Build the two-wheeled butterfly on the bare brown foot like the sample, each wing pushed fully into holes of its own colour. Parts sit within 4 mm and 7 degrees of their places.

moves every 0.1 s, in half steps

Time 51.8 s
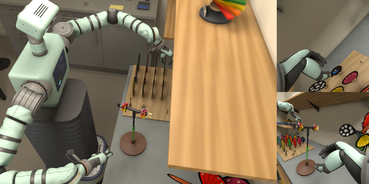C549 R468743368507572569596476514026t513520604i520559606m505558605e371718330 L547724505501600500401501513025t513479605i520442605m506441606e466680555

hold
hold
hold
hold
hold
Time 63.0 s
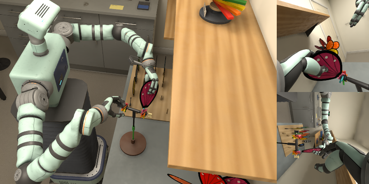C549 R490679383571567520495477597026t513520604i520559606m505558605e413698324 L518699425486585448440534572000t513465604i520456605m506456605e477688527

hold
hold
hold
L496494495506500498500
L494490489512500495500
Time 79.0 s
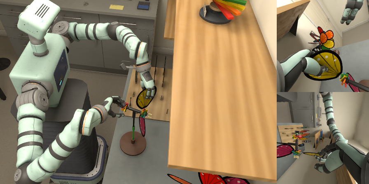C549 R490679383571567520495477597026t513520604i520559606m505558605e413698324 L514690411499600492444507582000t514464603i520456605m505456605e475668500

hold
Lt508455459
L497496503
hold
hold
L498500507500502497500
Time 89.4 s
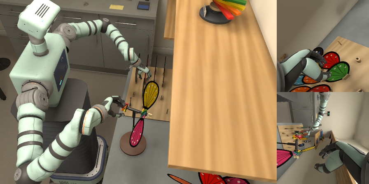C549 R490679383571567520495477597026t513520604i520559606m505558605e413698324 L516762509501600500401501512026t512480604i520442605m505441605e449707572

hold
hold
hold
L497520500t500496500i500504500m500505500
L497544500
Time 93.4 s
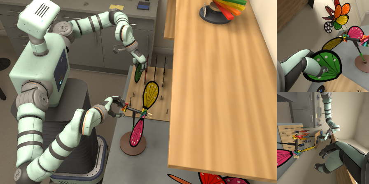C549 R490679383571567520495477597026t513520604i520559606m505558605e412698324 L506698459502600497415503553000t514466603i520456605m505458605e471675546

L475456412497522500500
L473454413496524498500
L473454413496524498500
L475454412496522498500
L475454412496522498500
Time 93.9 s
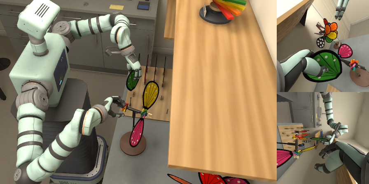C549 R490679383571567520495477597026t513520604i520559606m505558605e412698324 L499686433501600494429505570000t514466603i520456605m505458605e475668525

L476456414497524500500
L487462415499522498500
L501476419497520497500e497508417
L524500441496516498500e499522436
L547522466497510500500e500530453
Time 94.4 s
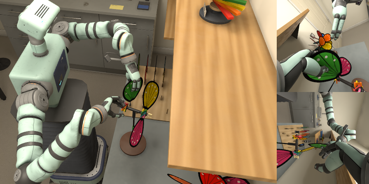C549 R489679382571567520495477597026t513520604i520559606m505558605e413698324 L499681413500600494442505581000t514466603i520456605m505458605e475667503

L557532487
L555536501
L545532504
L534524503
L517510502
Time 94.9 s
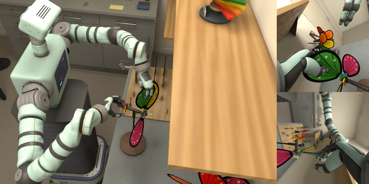C549 R490678383571567520495477597026t513520604i520559606m505558605e413698324 L514690411500600493444506582000t514466603i520456605m505458605e475674498

L503502503
hold
Lt507455460i493526483
hold
hold
hold
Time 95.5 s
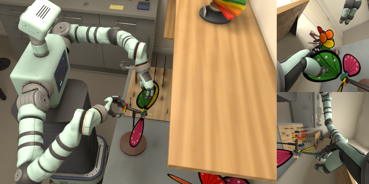C549 R490679383571567520495477597026t513520604i520559606m505558605e413698324 L514691411500600493444506582000t513465603i520456605m505457605e475674498

hold
hold
L495496504
hold
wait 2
L498500504499504498500
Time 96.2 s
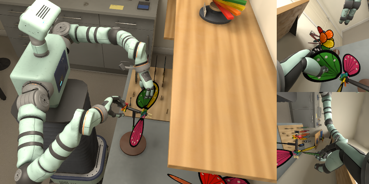C549 R490679383571567520495477597026t513520604i520559606m505558605e413698324 L514691411500600493444506582000t513465603i520456605m505457605e475674498

L498500504499510498500
L499500506497510500500
L499502506497508500500
L497506505499506498500
L495508504
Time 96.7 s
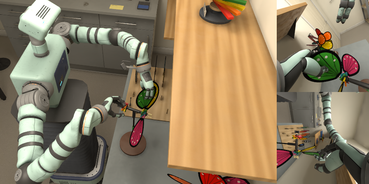C549 R490679383571567520495477597026t513520604i520559606m505558605e413698324 L514692412501600491450508586000t513465603i520456605m505457605e476677499

L497504503500500500500
hold
hold
hold
L497498503
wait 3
L497498503t507456461
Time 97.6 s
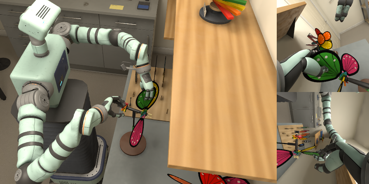C549 R490679383571567520495477597026t513520604i520559606m505558605e413698324 L514693412501600491450508586000t513465603i520456605m505457605e476678500

L498502501
L498506501500500503500
L497508503
L497510503500500500500
L497510503
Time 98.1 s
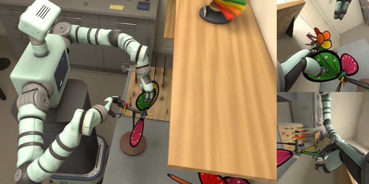C549 R490679383571567520495477597026t513520604i520559606m505558605e413698324 L514695411499600491450507586000t513466603i520456605m505457605e476679499

L495506504
hold
hold
hold
L498502504497500500500
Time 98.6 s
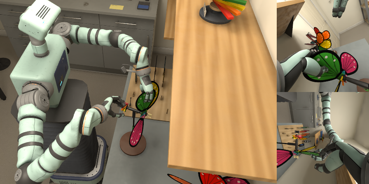C549 R490679383571567520495477597026t513520604i520559606m505558605e413698324 L514697412500600491450507586000t513466603i520456605m505457605e476680500

L499508506
L499514506498500501500
L498520504
L497520503
Lt510455458i493527482m497526479
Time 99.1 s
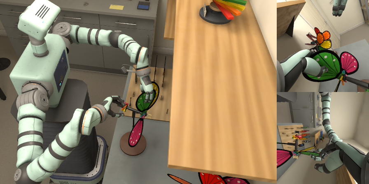C549 R489678383571567520495477597026t513520604i520559606m505558605e413698324 L514698412499599489450509586000t513465603i520456605m505457605e477681501

L500506503500500500500
L499498506497500503500
L501498514489500506500
L503500523482500507500
L506502529475498507500
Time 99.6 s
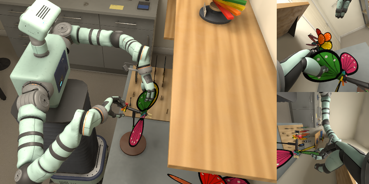C549 R490679382571567520495477597026t513520604i520559606m505558605e413698324 L515698414496598482450514585000t514465603i520456605m505457605e477684505

L505504532474498509500
L505504525481500508500
L503504516487500506500
L501502507493500504500
hold
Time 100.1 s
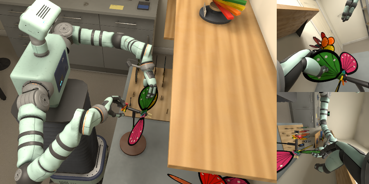C549 R490679383571567520495477597026t513520604i520559606m505558605e413698324 L517699418491594466448525582000t514465603i520456605m505457605e478692513

hold
L495498504
hold
hold
hold
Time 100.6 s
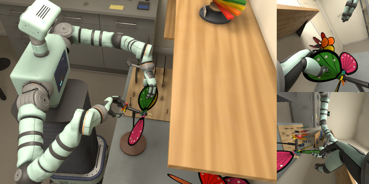C549 R490679383571567520495477597026t513520604i520559606m505558605e413698324 L517699419490594466448525582000t514465603i520456605m505457605e478692513

Lt504469482i496516492m498516490
Lt500497499i500502499m500502499
Lt500501500i500499500m500499500
Lt500501500i499498500m500499500
Lt500501499m500499499
Lt500501499i500498499m500498499
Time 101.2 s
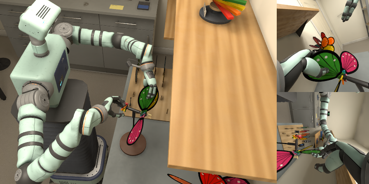C549 R490679383571567520495477597026t513520604i520559606m505558605e413698324 L517699419490594466448524582002t514468604i520453605m506455605e478692513

Lt500507500i500492500m500491500
Lt500514501i500488500m500484500
Lt499511501m500489500
Lt499506501i500495500
hold
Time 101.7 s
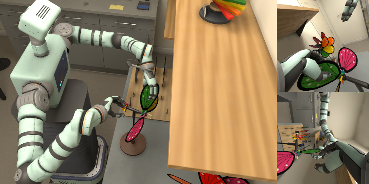C549 R490679383571567520495477597026t513520604i520559606m505558605e413698324 L516699418490594466448524582026t513480604i520442605m506441605e478692513

hold
hold
L497494503
L498488504
L501480507
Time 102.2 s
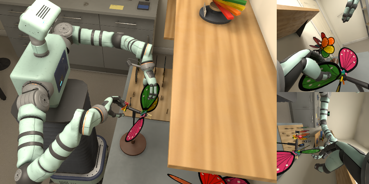C549 R490679383571567520495477597026t513520604i520559606m505558605e413698324 L517697419490594466448524582026t513480605i520442605m506441605e478692513

L500470510
L502458512
L504448515
L505438519
L506434523
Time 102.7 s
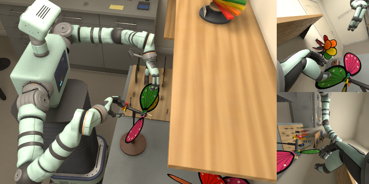C549 R490679383571567520495477597026t513520604i520559606m505558605e413698324 L519684422490594466448524582026t513480605i520442605m506441605e478684513

L508430532
L515444550
L524478573
L528506591500498500500
L528526594500496500500
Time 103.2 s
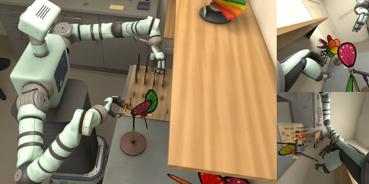C549 R490679382571567520495477597026t513520604i520559606m505558605e413698324 L524677437491594466447524582026t513480605i520442605m506441605e478680521

L524540589503490500500
L515552581507484502500
L507560575510478502500
L503568567513472503500
L501574564513470503500
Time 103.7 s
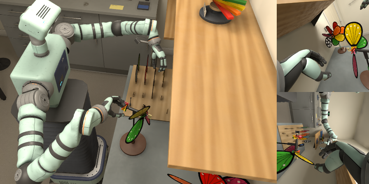C549 R490679383571567520495477597026t513520604i520559606m505558605e413698324 L529695461496596472431518570026t513480605i520442605m506441605e474690539

L501576564513470503500
L501574564513470503500
L501574564513470503500
L502574563514470501500
L502574563514470501500
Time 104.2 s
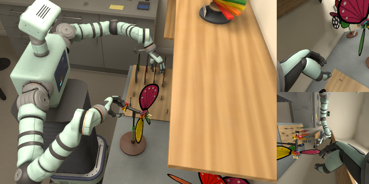C549 R490679383571567520495477597026t513520604i520559606m505558605e413698324 L530717478501599483413509549026t513480605i520442605m506441605e467697553

L501574561513470503500
L501574561513470503500
L502574563513470503500
L501574561513470503500
L501574558511474501500
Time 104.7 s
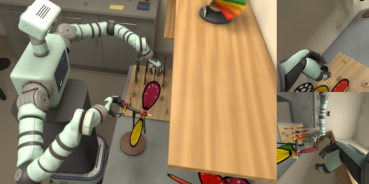C549 R490679383571567520495477597026t513520604i520559606m505558605e413698324 L531739496501600495403502523026t513480605i520442605m506441605e461704560

L501576551508478501500
L500578544507484502500
L501576536506490501500
L500566528
L498550520
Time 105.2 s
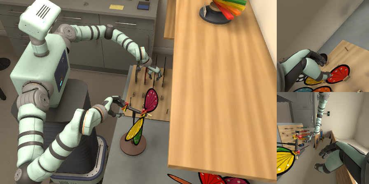C549 R490679383571567520495477597026t513520604i520559606m505558605e413698324 L532759506501600500401501512026t513480605i520442605m506441605e456713563

L499532511
L499512506
L497500503
hold
hold
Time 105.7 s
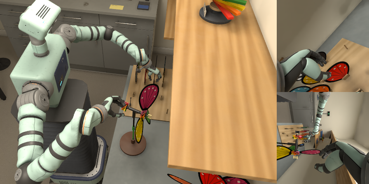C549 R490679383571567520495477597026t513520604i520559606m505558605e413698324 L532762507501600500401501513026t513480605i520442605m506441605e455715563

hold
hold
hold
hold
hold
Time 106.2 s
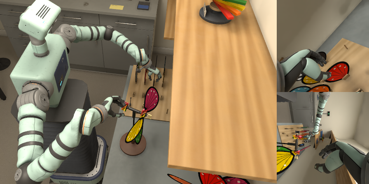C549 R490679383571567520495477597026t513520604i520559606m505558605e413698324 L532762507501600500401501513026t513480605i520442605m506441605e455715563

hold
hold
L498498501
hold
hold
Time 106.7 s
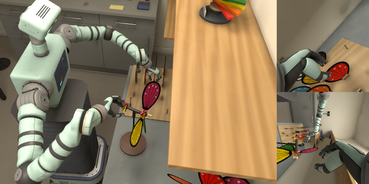C549 R490679383571567520495477597026t513520604i520559606m505558605e413698324 L532762507501600500401501513026t513480605i520442605m506441605e455715563

hold
hold
L498500501t500498500
L498518501t500494500i500504501m500504501
L497540500t500494500
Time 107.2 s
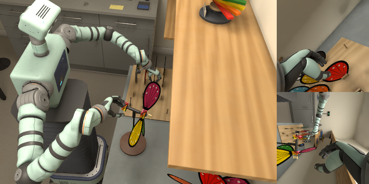C549 R490679383571567520495477597026t513520604i520559606m505558605e413698324 L532766507501600500401501513021t513477605i520443606m506443605e455716562

L497560500t500495500i500505500m500505500
L497572503t500495500i500507500m500506500
L498562501t500495500i500507500m500506500
L498544501t500495500i500507500m500506500
L498520501t500495500i500507500m500506500
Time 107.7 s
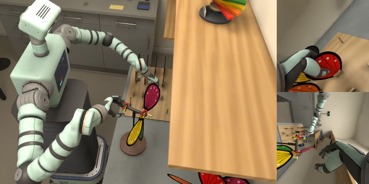C549 R490679383571567520495477597026t513520604i520559606m505558605e413698324 L532781507501600500401501513007t513471605i520452606m506450606e453724559

L497504503t500495500i500507500m500506500
Lt500495500m500506500
Lt501489496i498508497m499505497
Lt504467481i495518491m498514490
Lt509454461i492527483m497523481
